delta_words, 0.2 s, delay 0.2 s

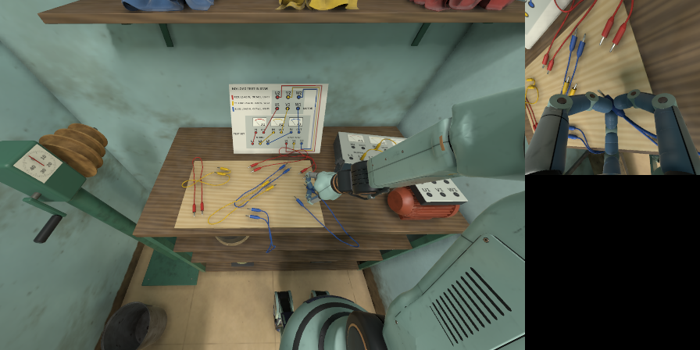R 176 549 350, -30 85 42, 51 52 -69, 7, tips 0 -9 129, 11 5 133, -12 5 133. Base. Camera 1521, 0 80 60, 100 0 0

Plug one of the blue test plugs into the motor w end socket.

R right 5 up 79 tipnear 5 tipright 3 close 7t500501500i491497494m509497495 B500500500
